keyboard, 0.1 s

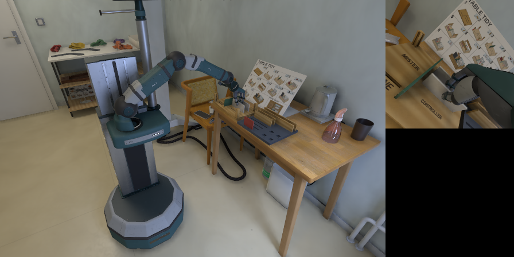R 299 660 1288, 4 100 -2, 86 -3 50, 2, tips 15 39 125, 24 56 125, 7 55 125. Base. Camera 1475, -1 56 83, 100 2 0

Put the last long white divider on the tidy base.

> z6 thumb 0 -2 0 index 0 2 0 middle 0 2 0
